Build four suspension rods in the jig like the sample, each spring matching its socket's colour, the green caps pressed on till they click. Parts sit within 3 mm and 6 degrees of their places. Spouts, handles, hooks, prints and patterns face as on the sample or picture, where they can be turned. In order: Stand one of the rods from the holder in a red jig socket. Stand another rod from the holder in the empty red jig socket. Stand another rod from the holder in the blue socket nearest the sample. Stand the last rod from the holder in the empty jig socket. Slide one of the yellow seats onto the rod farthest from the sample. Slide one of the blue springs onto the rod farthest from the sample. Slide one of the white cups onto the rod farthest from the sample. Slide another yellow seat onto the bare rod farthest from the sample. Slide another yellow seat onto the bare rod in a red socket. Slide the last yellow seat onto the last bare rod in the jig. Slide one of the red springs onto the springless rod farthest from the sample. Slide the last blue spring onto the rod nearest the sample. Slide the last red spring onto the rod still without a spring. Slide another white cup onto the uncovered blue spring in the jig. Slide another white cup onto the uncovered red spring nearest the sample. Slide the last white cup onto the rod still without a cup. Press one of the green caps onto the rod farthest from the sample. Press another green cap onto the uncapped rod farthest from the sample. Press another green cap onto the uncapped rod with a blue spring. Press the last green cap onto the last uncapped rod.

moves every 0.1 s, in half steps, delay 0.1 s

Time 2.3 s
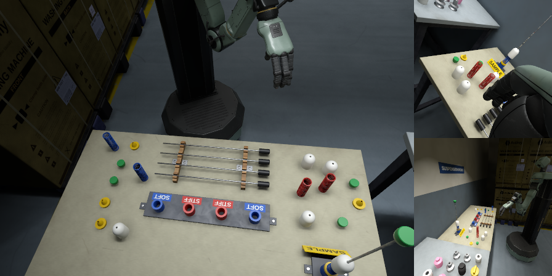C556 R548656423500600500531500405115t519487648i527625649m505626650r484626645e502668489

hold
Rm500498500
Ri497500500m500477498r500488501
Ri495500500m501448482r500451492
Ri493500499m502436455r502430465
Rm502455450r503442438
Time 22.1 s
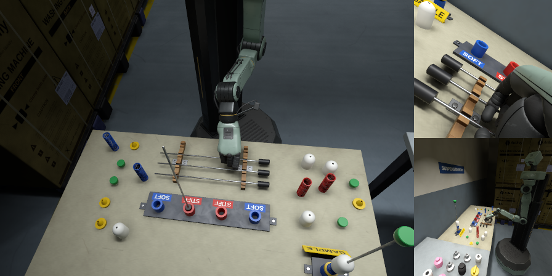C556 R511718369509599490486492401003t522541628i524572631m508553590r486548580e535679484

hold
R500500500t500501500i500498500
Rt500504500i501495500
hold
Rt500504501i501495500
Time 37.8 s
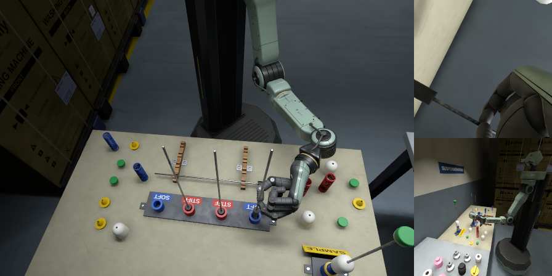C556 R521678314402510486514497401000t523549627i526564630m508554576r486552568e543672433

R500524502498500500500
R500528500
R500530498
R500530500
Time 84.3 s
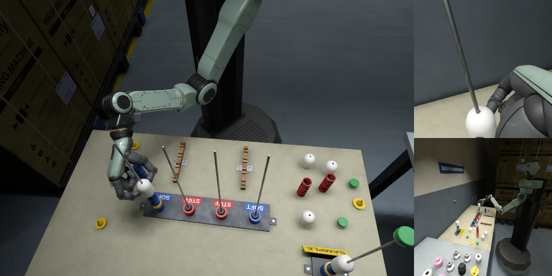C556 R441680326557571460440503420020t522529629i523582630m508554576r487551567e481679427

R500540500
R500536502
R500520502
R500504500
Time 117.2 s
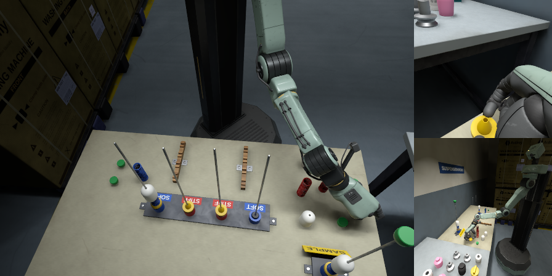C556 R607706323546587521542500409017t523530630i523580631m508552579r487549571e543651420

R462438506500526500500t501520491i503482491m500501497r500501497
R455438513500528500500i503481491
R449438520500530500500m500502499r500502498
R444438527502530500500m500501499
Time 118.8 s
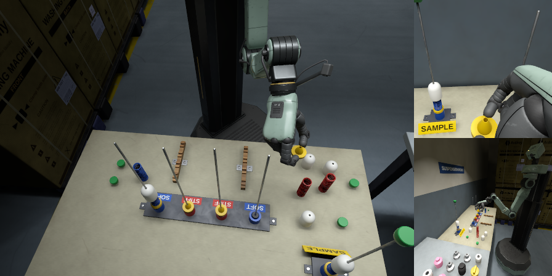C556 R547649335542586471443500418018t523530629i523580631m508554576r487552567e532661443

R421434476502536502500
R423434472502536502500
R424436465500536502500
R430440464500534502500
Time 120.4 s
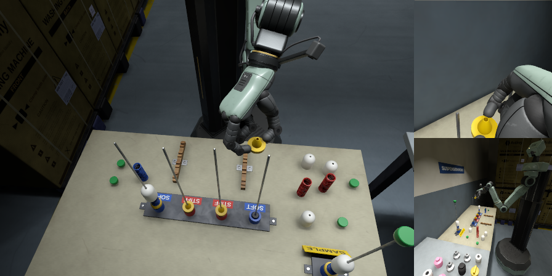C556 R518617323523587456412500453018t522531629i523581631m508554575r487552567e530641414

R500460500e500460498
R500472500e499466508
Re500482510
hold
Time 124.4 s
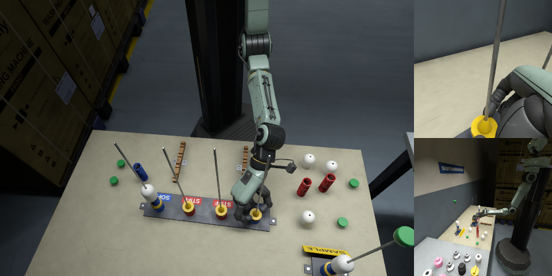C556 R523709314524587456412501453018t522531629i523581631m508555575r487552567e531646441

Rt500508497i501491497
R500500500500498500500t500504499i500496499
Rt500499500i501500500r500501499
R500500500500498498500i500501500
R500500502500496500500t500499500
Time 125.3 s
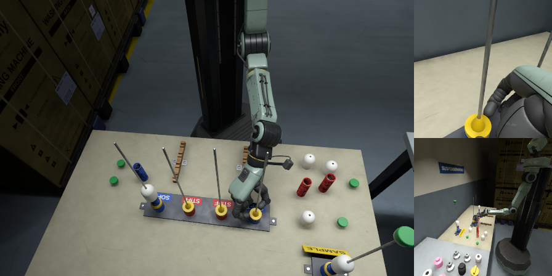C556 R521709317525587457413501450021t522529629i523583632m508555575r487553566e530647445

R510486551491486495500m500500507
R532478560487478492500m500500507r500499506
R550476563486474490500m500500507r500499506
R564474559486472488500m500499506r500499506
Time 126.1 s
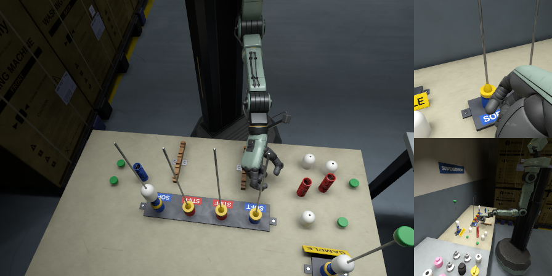C556 R543701341552574457436500423026t522525629i522588631m508553589r487548580e530650476

R569508501492478487500
R551512492495486493500
R531508491
R512502496500498498500
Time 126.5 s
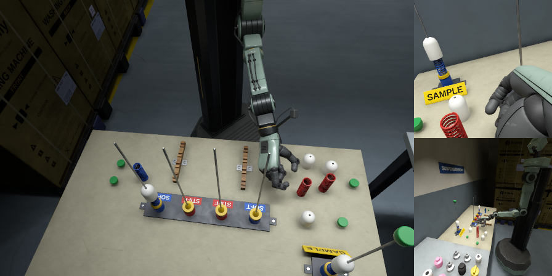C556 R556702341562568460447500415026t522525629i522588631m508553589r487548580e530650474

hold
hold
hold
hold
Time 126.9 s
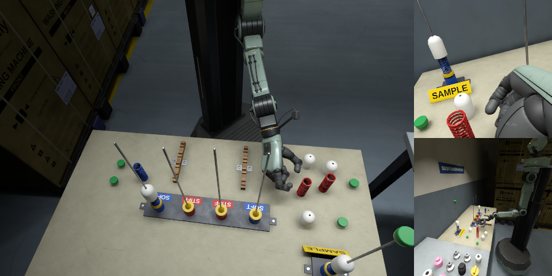C556 R557702340563567461447500415026t522525629i522588631m508553589r487548580e530650474

R520512487t500504500i501497500
R539522478t500503499i500497499
R541524475t500508498i501493498m500500498r500501497
R533520479500500498500t500501500i500499500m500500501r500501500
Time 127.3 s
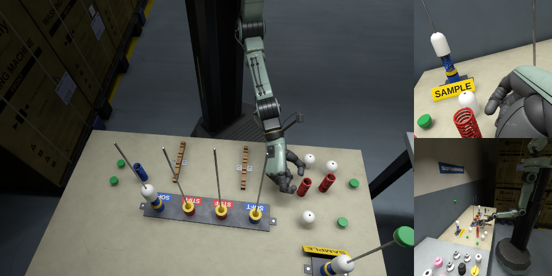C556 R563706337563567461447500415022t522528629i522585630m508553589r487548580e530650469

R519510489t500502500i500497500m500500499r500500499
R506502499t500498501i500502501m500500501r500500502
hold
Rr500500501
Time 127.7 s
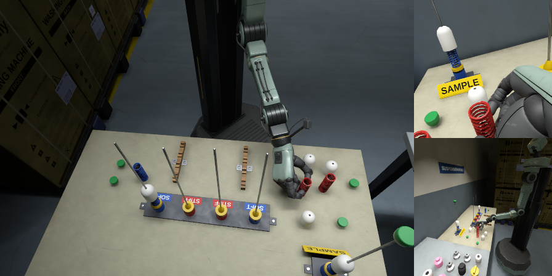C556 R566708335563566461447500415019t522530629i523583630m508553589r487549579e531650467

Rt500501500i500498500
Rt500505500i500495500
hold
Ri501495500
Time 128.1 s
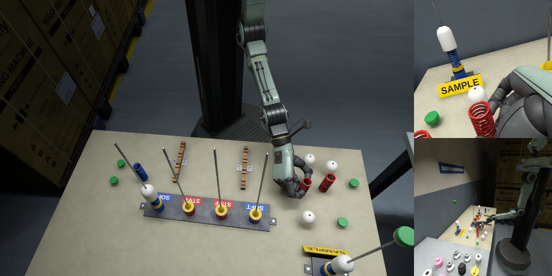C556 R566708335563567461447500415016t522532629i523581630m508553589r487549580e531650467

Rt500502500i501495500
Rt500498499i500499499
Rt500501498i500498498m500500498r500500498
Rt501505497i501495497m500500496r500500496
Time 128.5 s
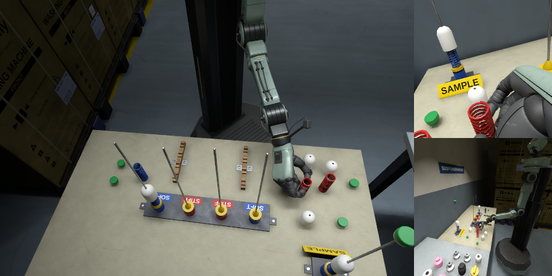C556 R566708335563567461447500415015t522532629i523578630m508553589r487549580e531650467

R500496500t501506498
R498480498t501506499i501493499m500500496r500500496
R492462499500502500500i501493498m500500496r500500497
R472446500500506500500t500506499m500500496r500500497
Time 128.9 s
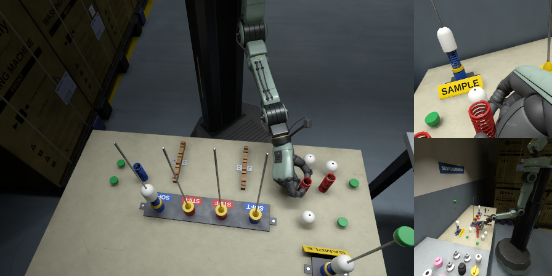C556 R566705335563566460447500415012t523534628i524577630m508553584r487549575e530650468

R452432502500510500500t500507498i501492497m500500496r500501497
R439424501500514500500m500500496r500501497
R434422502500514502500
R432422503500516500500m500501497r500501497
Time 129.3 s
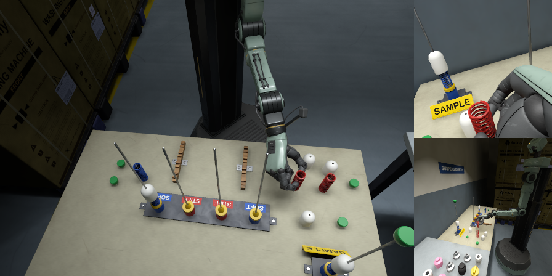C556 R554689335560567455440500420012t522534629i523577631m508553579r487550571e530650473

R430422503500516500500
R429424501500518500500
R429424501500518500500m500501499r500501498
R431422501500518502500
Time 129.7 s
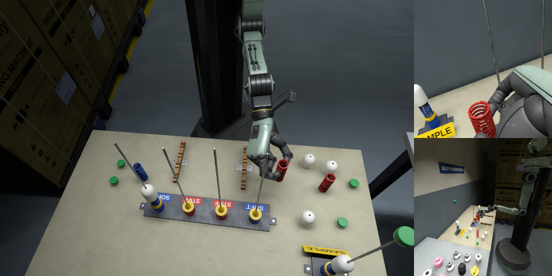C556 R538672335554567448430501429012t522534629i523577631m508554576r487551568e530650474

R431424501500522502500
R431424501500526500500
R429422501500530500500
R431422501500530502500
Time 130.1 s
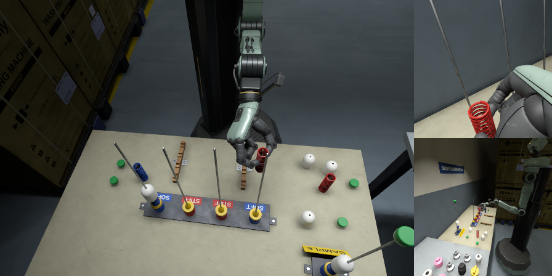C556 R522655336543567439418500442013t522534629i523577631m508555576r487551567e530650469

R431424501500528502500
R429422499500524500500
R429422497500522500500
R429422497500522502500
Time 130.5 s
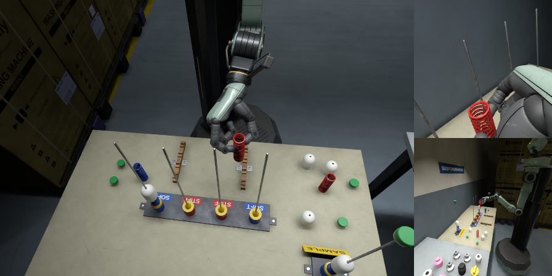C556 R506638336530567432409500460013t522534629i523577631m508555576r487551567e528650459

R431422497500522502500
R433424496500520500500
R431422499500520500500
R429422497500520500500
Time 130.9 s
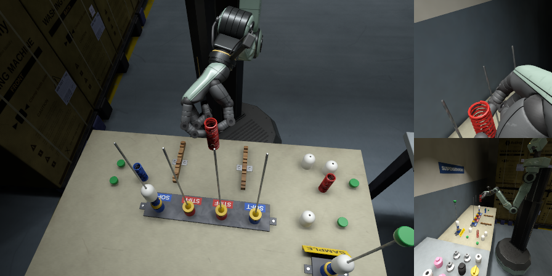C556 R490621335519567428403500475013t522534629i523577631m508555576r487551567e522646443

R431424497500518502500
R432424494500518502500
R436428494500518500500
R450444494500514500500
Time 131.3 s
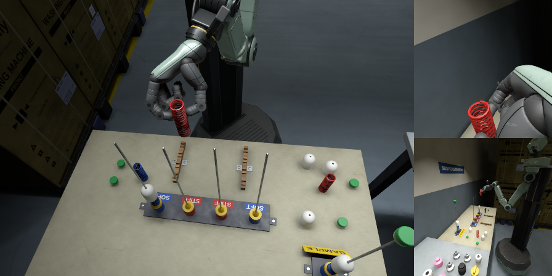C556 R474603334509567426401500489013t522534629i523577631m508555576r487551567e514639426

R467462493500510502500
R483480495
hold
R502498502500500500500
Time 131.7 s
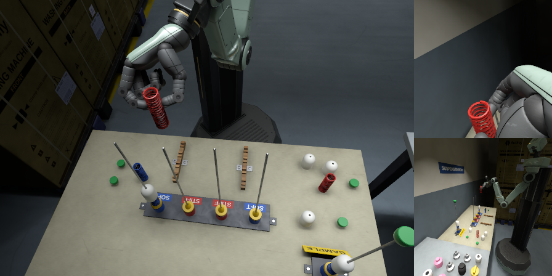C556 R467597333504567426400500494013t522534629i523577631m508555576r487551567e511636421

hold
R500500500
R499500496
R502500475
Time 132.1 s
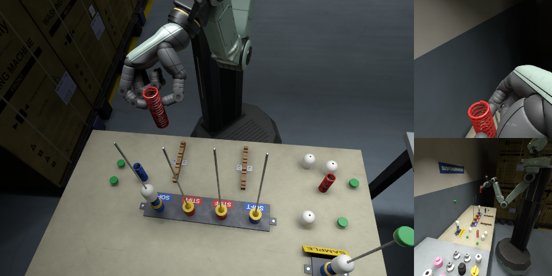C556 R467597333504567426400500494013t522534629i523577631m508555576r487551567e511635421

R503500455
R504504447
R502510451
R502522471
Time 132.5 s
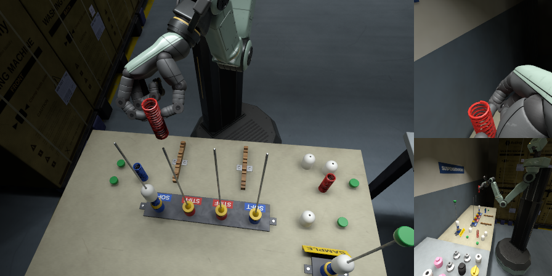C556 R468597323504567426400500494013t522534629i523577631m508555576r487551567e512633416

R501538492
R500558502
R500574502
R500592500t502506498
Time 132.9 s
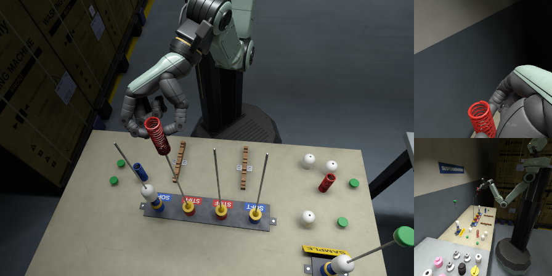C556 R468608321504567426400500494013t522534629i523577631m508555576r487551567e515638424

R500604500
R500606502
R500606502
R500608502
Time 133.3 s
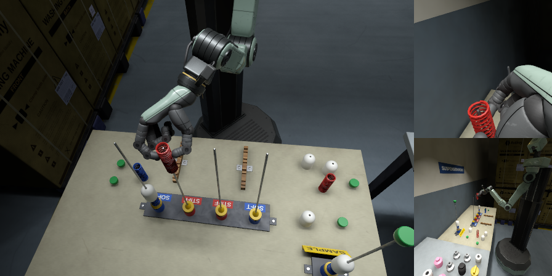C556 R468631320504567426400500494013t523534629i523577631m508555576r487551567e519644437

R500608502
R500608502
R500606500
R500606500
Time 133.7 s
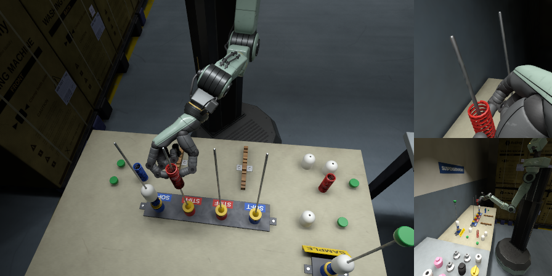C556 R468655321504567426400500494013t523534629i523577631m508555576r487551567e522647446

R500606502
R500606502
R500600500
R500582500
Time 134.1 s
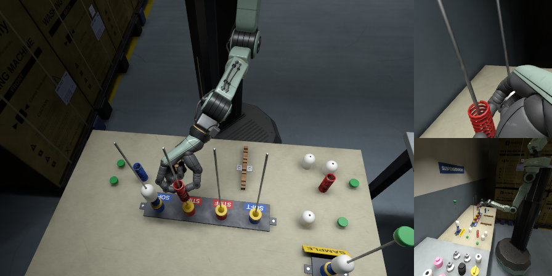C556 R468679320504567426400500494013t523534629i523577631m508555576r487551567e523648449

R500560502
R500544500
R500532500
R500516500
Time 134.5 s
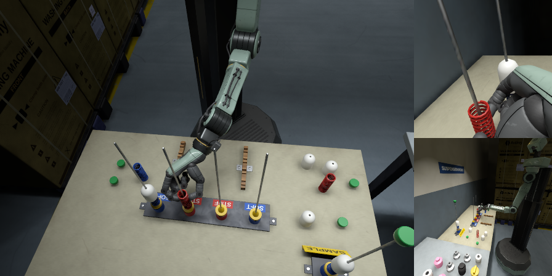C556 R468692320504567426400500494013t523534629i523577631m508555576r487551567e523648449

hold
R500500500502500498500
hold
hold
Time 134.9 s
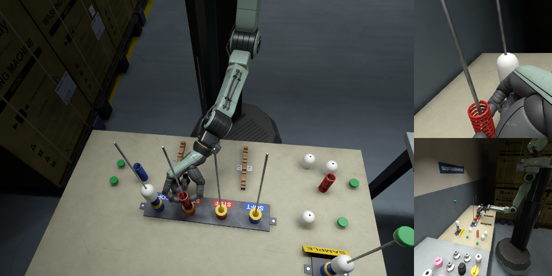C556 R468694321505567426400501494013t523534629i523577631m508555576r487551567e523648448

R500500500500502500500t499505499i501494497
R500500500500504500500t500502500i501498499
R502500500500504500500t500499500i500501500
R501500504
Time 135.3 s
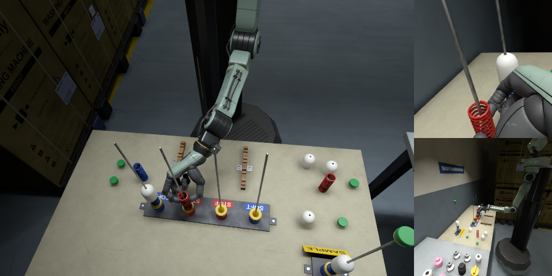C556 R468694321503567426400501496013t523534629i524578631m508555576r487551567e523648448

R499500522500502500500t500499500
R495500545t500499500i499501500
R487502559500502500500t500497500i499503500
R478500564500504500500t500495500i499506500m500499504r500499504
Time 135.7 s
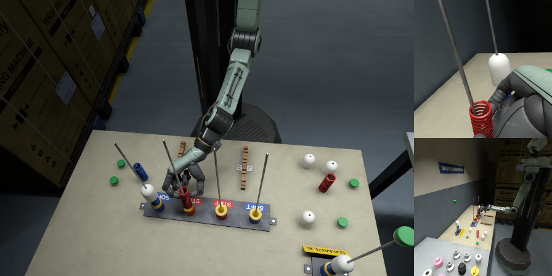C556 R467694327502567426400501498016t523532629i523579631m508555576r487551567e525649456

R465502572498506500500t500497500m500498508r500498506
R454504578498508500500t499499500m500498509r500499507
R448504581500510500500m500499508r500499507
R444502580500512502500m500500505r500499506
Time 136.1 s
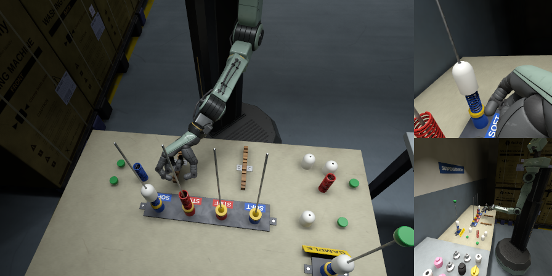C556 R458694344499567426400501503021t523528629i522585631m508552585r487550574e528650467

R439506574500512502500m500500503r500499504
R434510567500510500500m500500502r500499502
R424514556500508500500r500500501
R418520545r500500501
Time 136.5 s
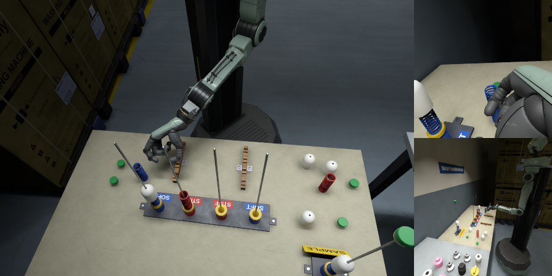C556 R444696360493567426400501510021t522528629i522585631m508552589r487548579e530650470

R418524531500504502500
R424524518
R448522502
R472516490
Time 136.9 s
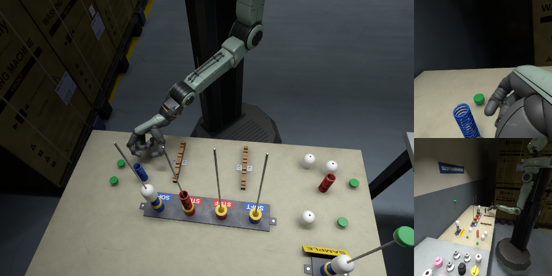C556 R427701366491566426401500512021t522529629i522585631m508552589r487548580e523650464

R490508489
hold
hold
hold
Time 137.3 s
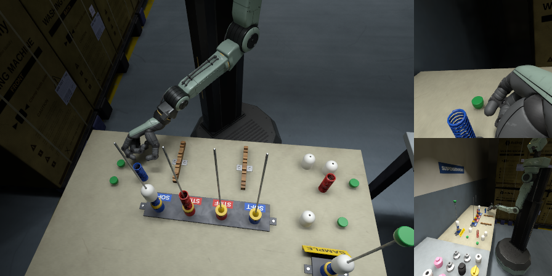C556 R424703364491567426401500512021t522529629i522585631m508552589r487548580e522650463

R497512478
R493522457
R493522453
R495518458502500500500
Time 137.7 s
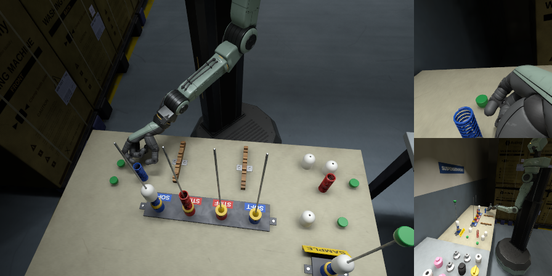C556 R423706358491567426401500512021t522529629i522585631m508552589r487548580e517649457

R499510478
hold
hold
R500500500
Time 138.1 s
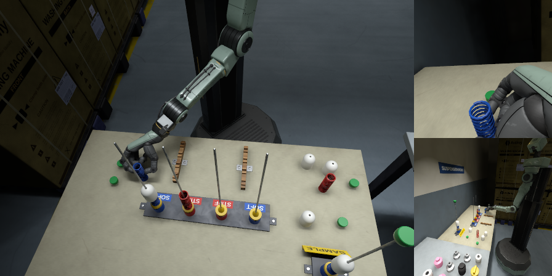C556 R423708354491567426401500512021t522529629i522585631m508552589r487548580e516648455

Rt500502500i500498500
Rt500505500i501494500
hold
Ri501494500
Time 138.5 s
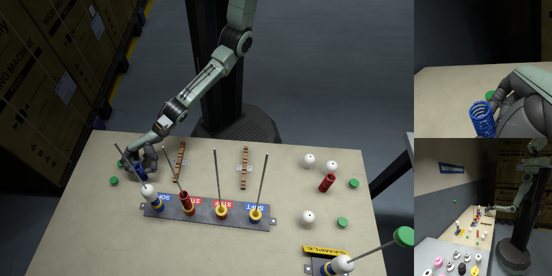C556 R423708354491567427401500512016t522532629i523581631m508552589r487548580e515648455

Ri501494500
Rt500498499i500498499
Rt500501498i500497498m500500498r500500498
Rt501505497i501495497m500500496r500500496
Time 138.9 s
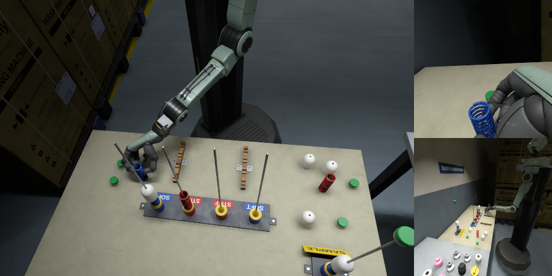C556 R423708354491567427401500512014t522531629i523577631m508552589r487548580e515648455

R500496500t501507498
R502480500t500507498i501493497m500500496r500500496
R508462499500498500500i501492497m500500496r500500497
R527444492500494500500m500500496r500500497
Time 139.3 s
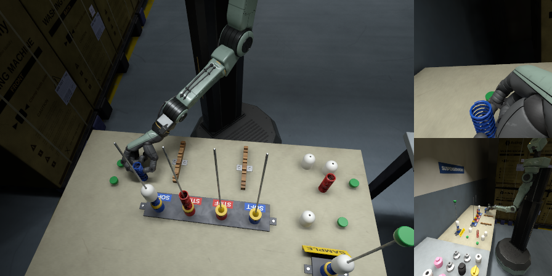C556 R423705354491567426401500512012t523534628i523577630m508552584r487549575e517648456

R546432487500492500500m500500496r500501497
R560426483500490500500
R566422480500488500500m500500496r500501497
R566420480498488500500
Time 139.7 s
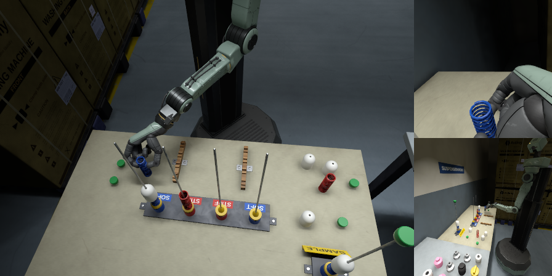C556 R434690351496567426400500506011t522534629i523577630m508552580r487550571e523650461

R566422480498486498500m500501497r500501497
R567422477500486498500
R569422477500486500500
R570422479500486500500m500501499r500501499
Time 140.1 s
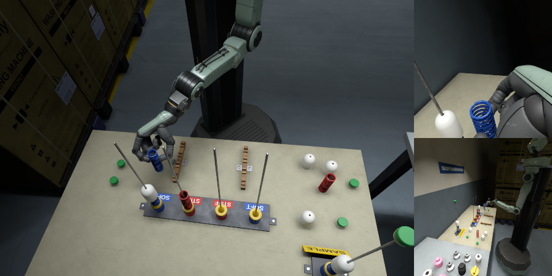C556 R450672346502567426400500497012t522534629i523577630m508553576r487551568e526650464

R568422479500484500500
R567422477500482500500
R567422477500482498500
R567422477500482498500
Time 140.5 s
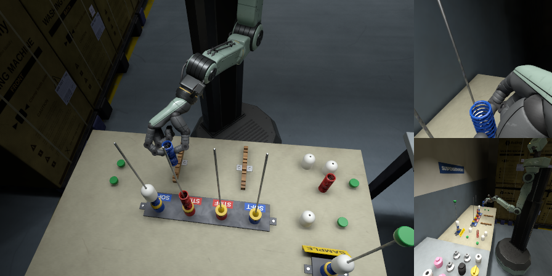C556 R465655342511567427401500485012t522534629i523577630m508554575r487551567e526650462

R567424477500484500500
R567422477500488500500
R569420477498490498500
R569422477500490498500
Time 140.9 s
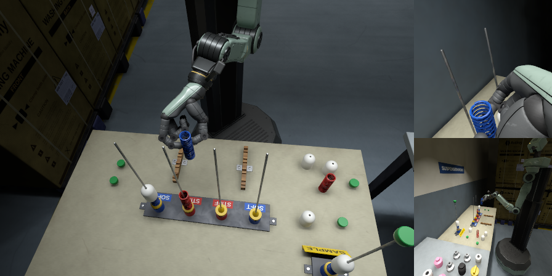C556 R481637337518567428403500476012t522534629i523577630m508554575r487551567e525649455

R567422477500490500500
R569422475500490500500
R569422475500490498500
R569422477500490498500
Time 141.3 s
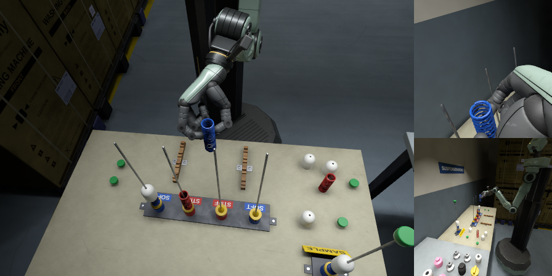C556 R496620332523567429405500469012t522534629i523577630m508554575r487551567e524646442

R567422477500492500500
R567424475500492500500
R565428476500492500500
R551446478500492500500
